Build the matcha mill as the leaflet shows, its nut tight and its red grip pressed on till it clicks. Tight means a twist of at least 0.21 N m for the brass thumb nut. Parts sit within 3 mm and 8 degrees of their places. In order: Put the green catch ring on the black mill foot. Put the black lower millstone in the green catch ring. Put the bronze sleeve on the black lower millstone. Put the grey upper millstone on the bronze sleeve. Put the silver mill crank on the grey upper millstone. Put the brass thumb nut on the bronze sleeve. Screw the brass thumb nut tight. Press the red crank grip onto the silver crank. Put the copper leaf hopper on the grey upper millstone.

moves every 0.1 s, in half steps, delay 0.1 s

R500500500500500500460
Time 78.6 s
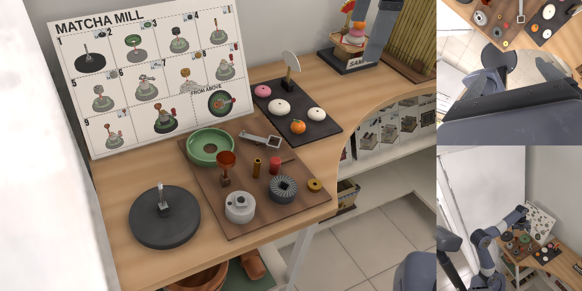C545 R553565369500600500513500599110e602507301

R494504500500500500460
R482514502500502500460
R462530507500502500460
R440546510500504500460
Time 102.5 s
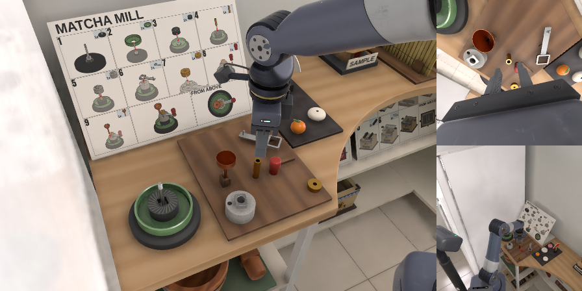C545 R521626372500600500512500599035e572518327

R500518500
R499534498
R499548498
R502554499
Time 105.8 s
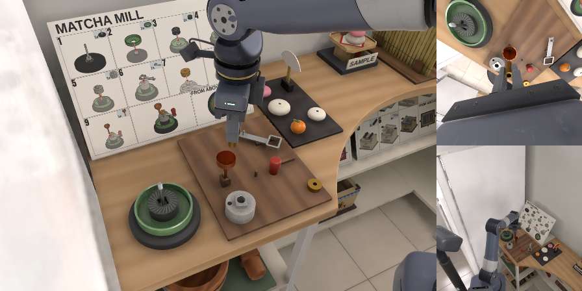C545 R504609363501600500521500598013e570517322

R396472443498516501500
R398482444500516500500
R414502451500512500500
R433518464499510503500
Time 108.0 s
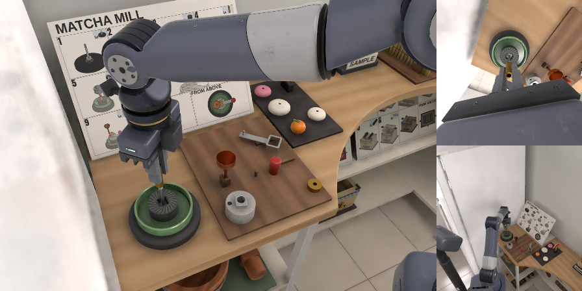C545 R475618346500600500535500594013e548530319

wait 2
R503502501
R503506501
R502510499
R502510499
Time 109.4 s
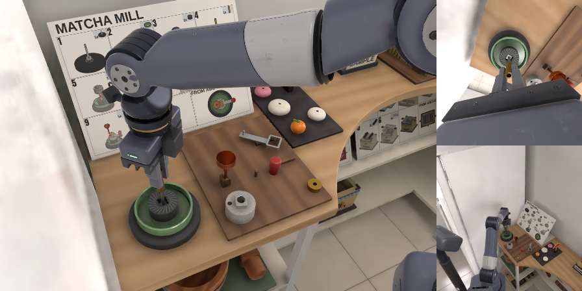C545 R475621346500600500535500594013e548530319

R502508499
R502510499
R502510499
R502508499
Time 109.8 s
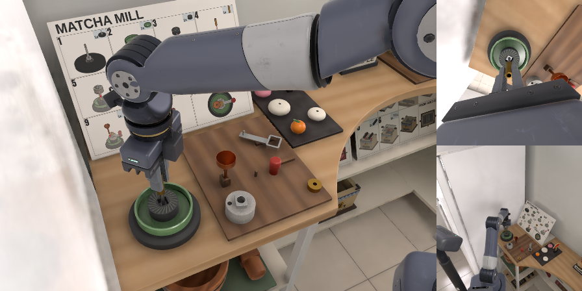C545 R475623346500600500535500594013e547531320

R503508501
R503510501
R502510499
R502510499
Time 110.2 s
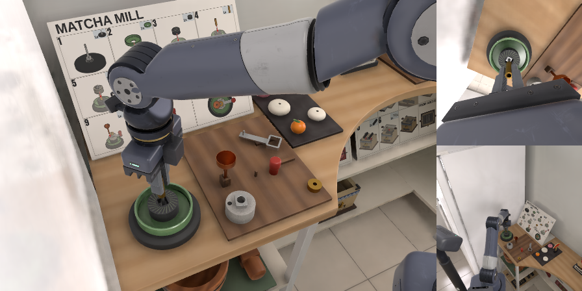C545 R475626346500600500535500594013e546532320

R502510499
R502508499
R502508499
R502510499
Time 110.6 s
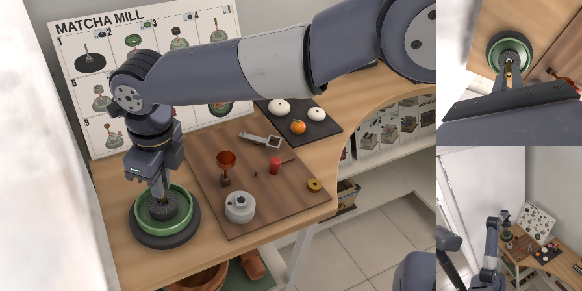C545 R475628346500600500535500594013e545533320

R503510501
R503508501
R502508499
R502510499
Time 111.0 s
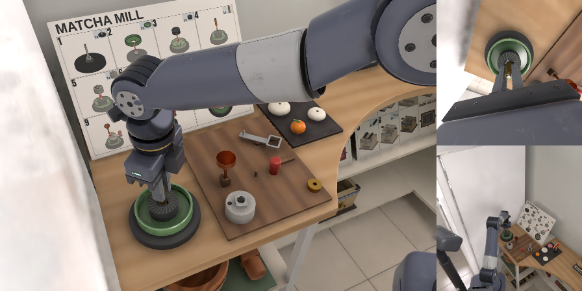C545 R475631346500600500535500594013e545533321

R502510499
R503508501
R502504499
hold
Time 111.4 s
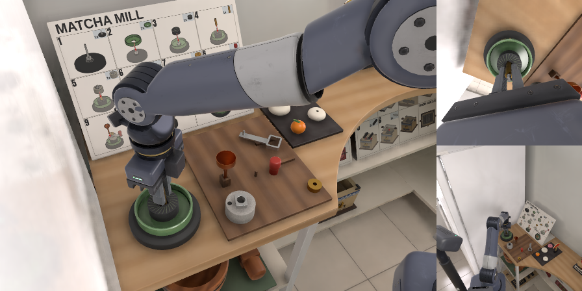C545 R475633346500600500535500594013e544534321

hold
R502502499500500500512
R502500499
hold
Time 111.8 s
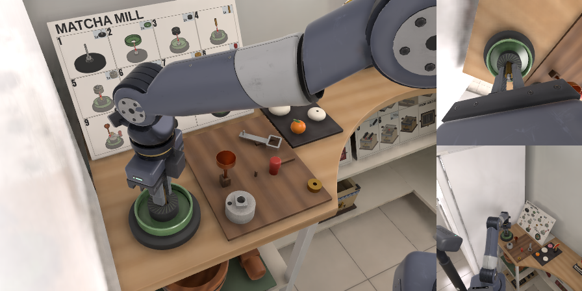C545 R475633346500600500535500594019e544534321

hold
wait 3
R503486501
R503468501
R507442502
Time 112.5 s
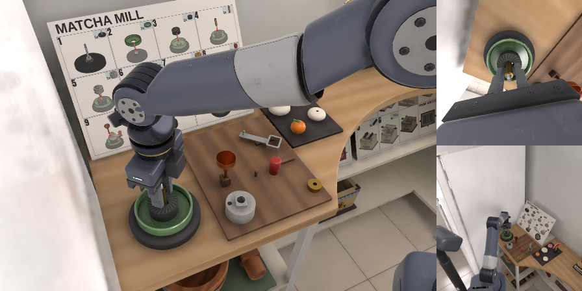C545 R475632346500600500535500594025e544534321

R520428502500502500540
R561442504500504500540
R602472507500506500540
R621494507500510500536
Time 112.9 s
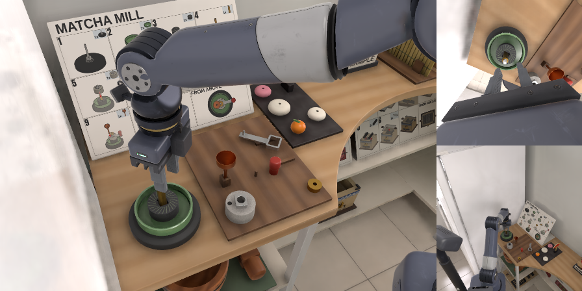C545 R481620347500600500536500593039e552526319

R618510506500514500500
R601530505499514498500
R577542503499514498500
R543542502
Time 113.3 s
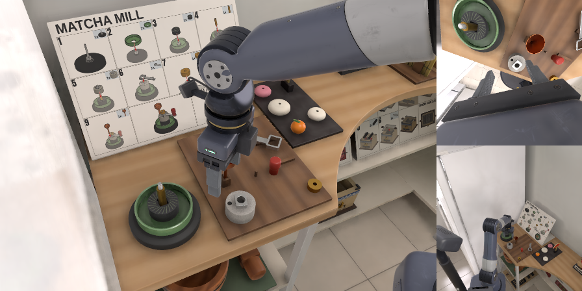C545 R505622349499600500545501589075e568517317

R518532502502504499500
R506518500
R502504499
hold
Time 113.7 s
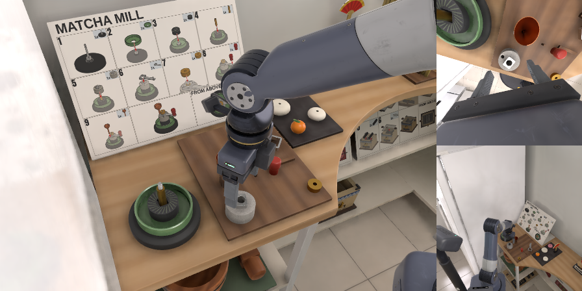C545 R511629349500600500549500587075e568517318

hold
R502512499
R502526499
R502542499
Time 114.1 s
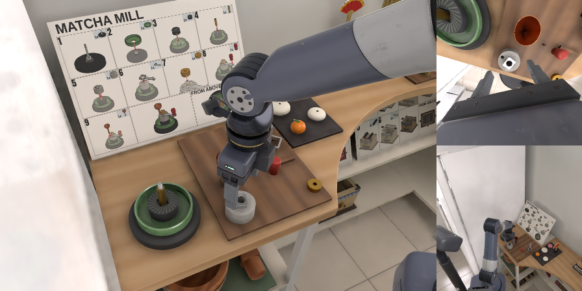C545 R511631349500600500549500587075e567518318

R502554499
R502552499
R502542499
R502528499
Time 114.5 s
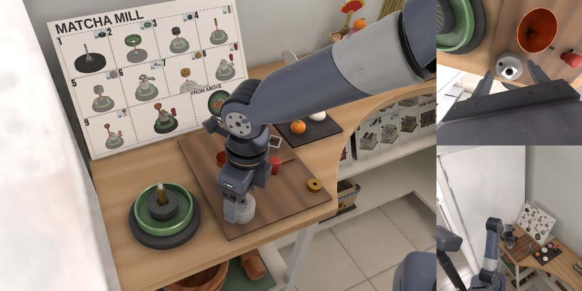C545 R511642349500600500549500587075e562521321

R500516500
R502508499
hold
hold
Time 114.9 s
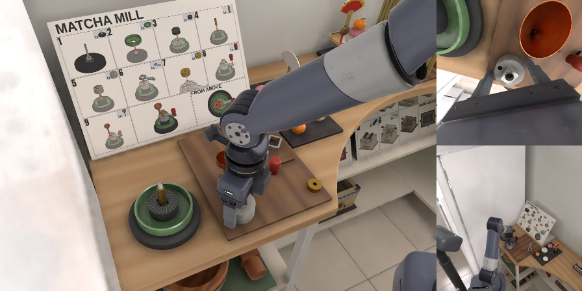C545 R511646349500600500549500587075e559523323

R501498502500500500471
hold
hold
hold
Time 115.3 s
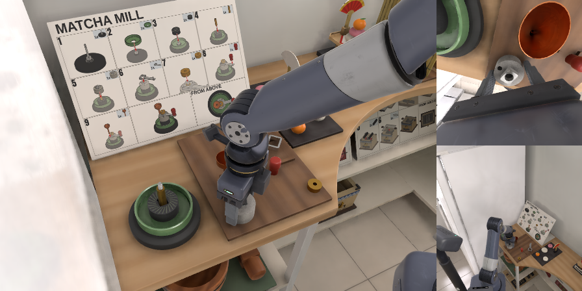C545 R511646349500600500549500587059e559523323

hold
hold
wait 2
R502488499
R502472499
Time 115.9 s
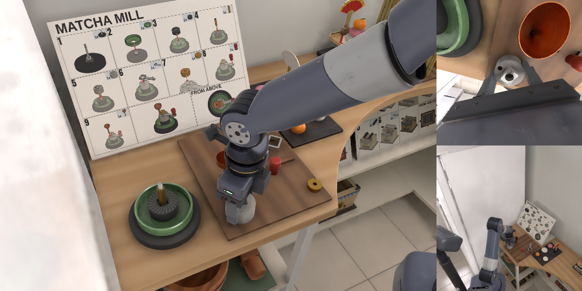C545 R511645349500600500549500587057e559523323

R500448500
R496426499
R478408499500498500500
R457400498500492500500
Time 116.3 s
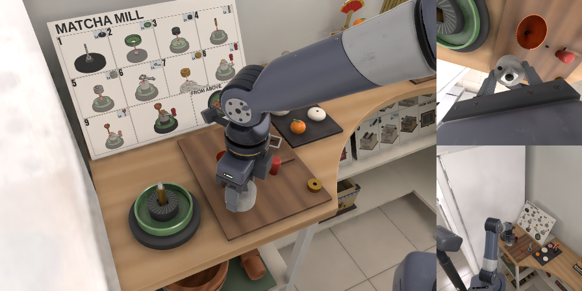C545 R510633349500600500548500588057e565519320

R431410496499484498500
R410424495500476500500
R397442495500472500500
R394456494500472500500
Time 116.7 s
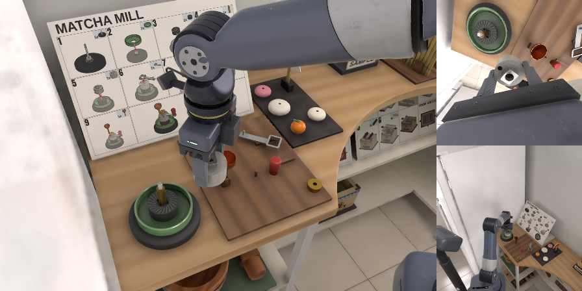C545 R494614348500600501536499593057e564519317

R407482494500474500500
R429504497499476503500
R460518499499486503500
R485520501
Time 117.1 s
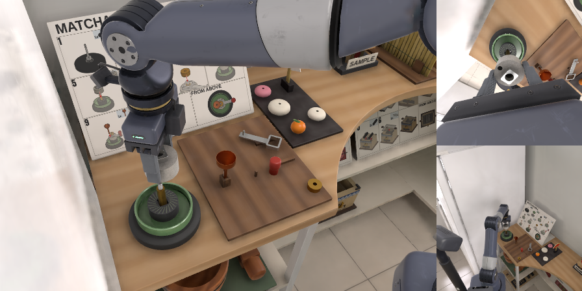C545 R475612347501600500517500598057e551527318

R500512500501498502500
hold
R502498499
hold
R502500499
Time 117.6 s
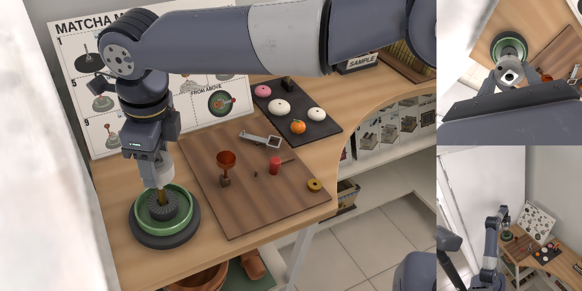C545 R474614347500600500516500599057e549529319

R502510499
R502522499
R502532499
R504534499
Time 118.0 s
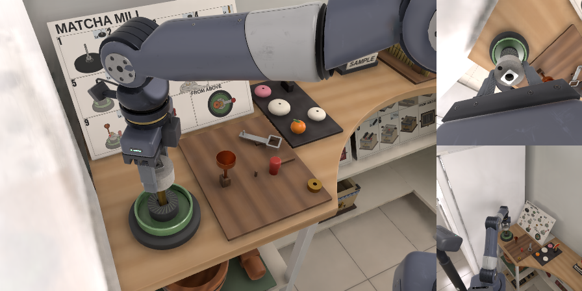C545 R474618347500600500516500599057e548530319

R504526499
R502514499
R502506499
R503504501
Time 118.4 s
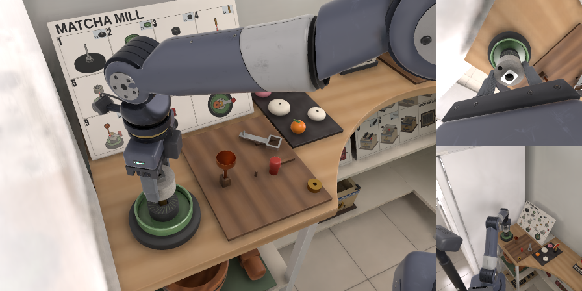C545 R474624346500600500516500599057e547531320

R503504501
hold
R502504499
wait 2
R503502501
R504500501
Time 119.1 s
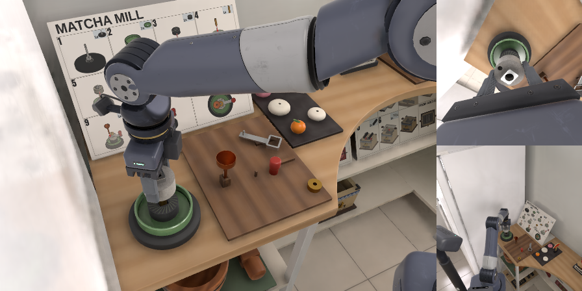C545 R474624346500600500516500599057e546531320

hold
R506500498
R506500500
hold
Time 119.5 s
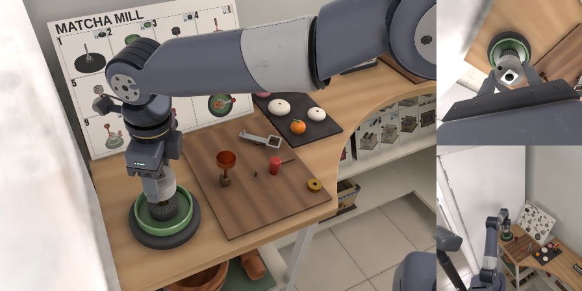C545 R475624346500600500516500599057e547531320

R501498502
hold
R502498499
hold
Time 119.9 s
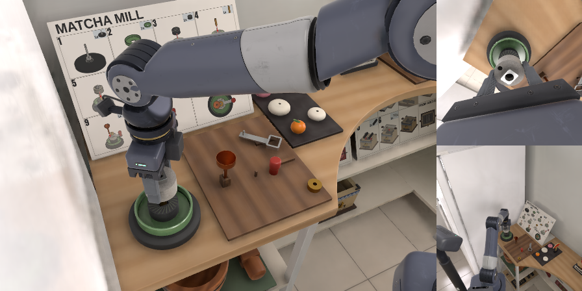C545 R475625346500600500516500599057e547531320

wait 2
R502500499
R500504500
R500508500
R502508499
R502508499
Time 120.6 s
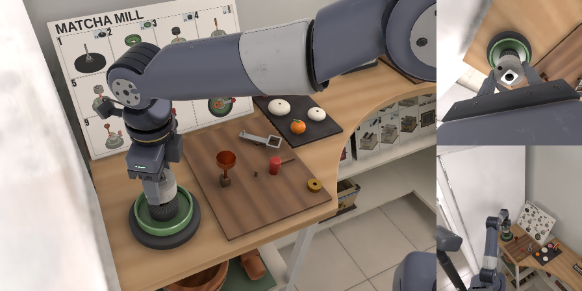C545 R474626346500600500516500599057e546532320

R502508499
R502508499
R502508499
R503508501
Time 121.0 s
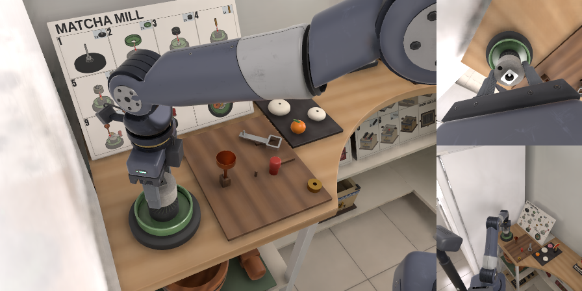C545 R474628346500600500516500599057e545533320

R503508501
R504508499
R504508499
R502508499
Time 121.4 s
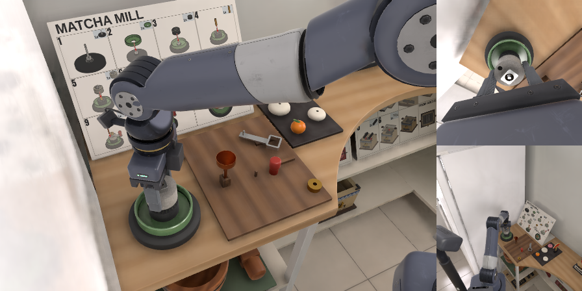C545 R474631346500600500516500599057e545533320

R503510501
R502508499
R502508499
R502504499
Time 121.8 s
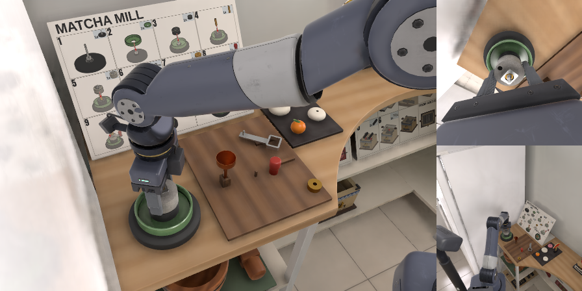C545 R475634346500600500516500599057e544534321

hold
hold
R502502499500500500512
R502500499
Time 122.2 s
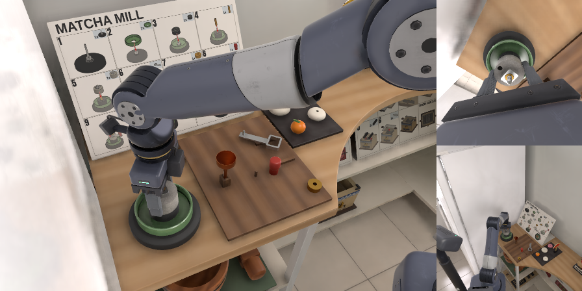C545 R474634346500600501516499599057e543535321

hold
hold
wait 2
R503486501
R503470501
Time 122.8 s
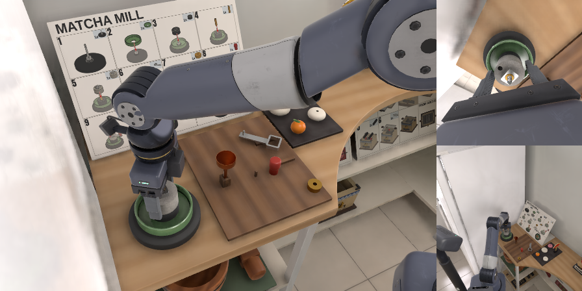C545 R474634346500600500516500599069e543535321

R506444506
R517428513500500500487
R546434535500502500500
R575452559
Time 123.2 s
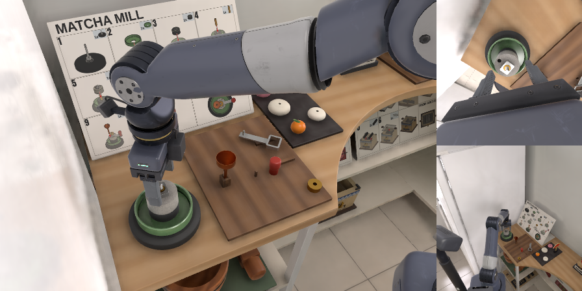C545 R476623348500600501516499599066e548530320

R591470572500506500500
R593486574499510498500
R596496575499510498500
R595502573500510500500
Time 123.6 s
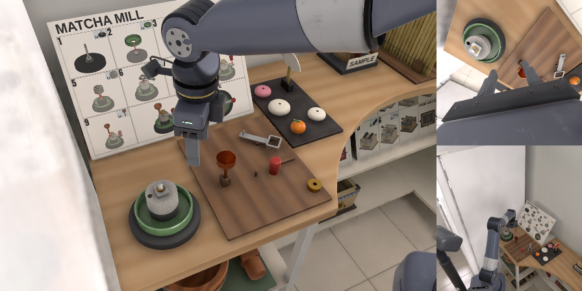C545 R494616363500600500521500598056e560523324

R596508575500510500500
R593512574500510500500
R592518572502510499500
R590522571502510499500
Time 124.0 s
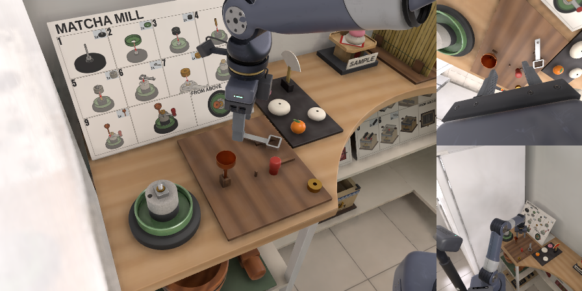C545 R514618379500600500528501596056e569520330

R578532560499508498500
R561538547499506498500
R537536527502504499500
R515528512502502499500
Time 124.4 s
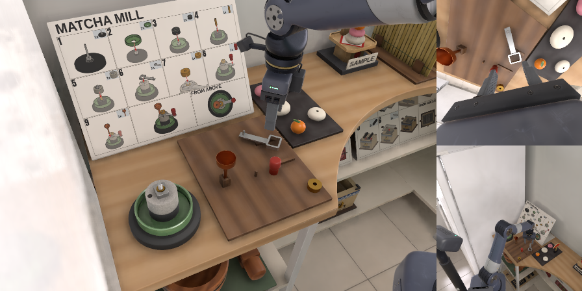C545 R531625393500600499534501594056e574522337

R505516502
hold
hold
hold
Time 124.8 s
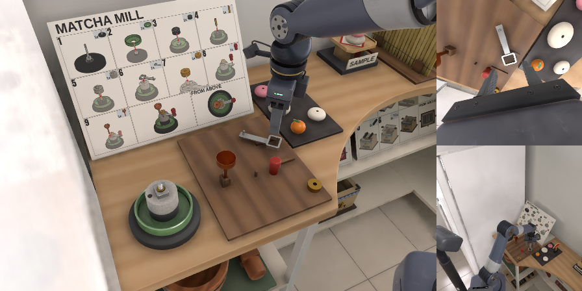C545 R533629395500600500535500594056e574523339

R500510500
R500524500
R500542500
R502554499
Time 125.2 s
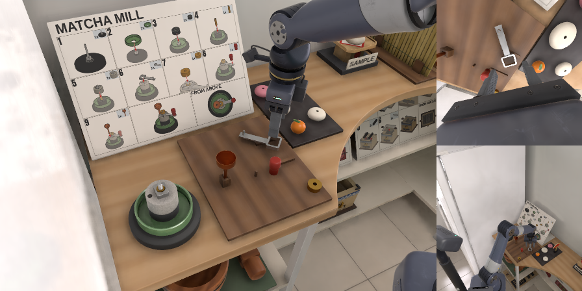C545 R533633395500600500535500594056e573524340

R502554499
R502544499
R500528500
R500516500
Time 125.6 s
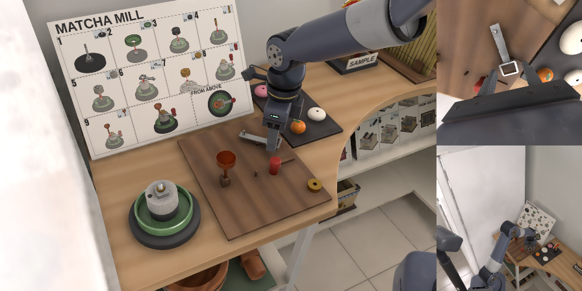C545 R533644395501600500535500594056e570528345

hold
R501500497
R501500497501500502470
hold
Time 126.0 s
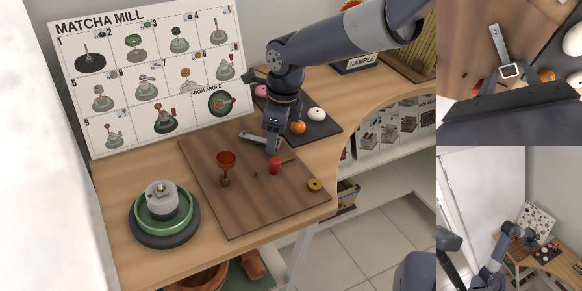C545 R533645395500600500535500594056e569529346

R502498499500500500500
hold
hold
hold
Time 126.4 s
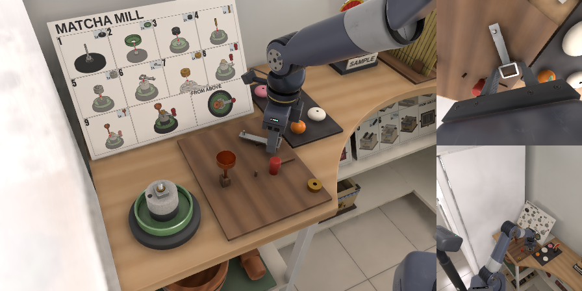C545 R533645395500600500535500594043e569529346

hold
hold
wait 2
R500492500
R499480498
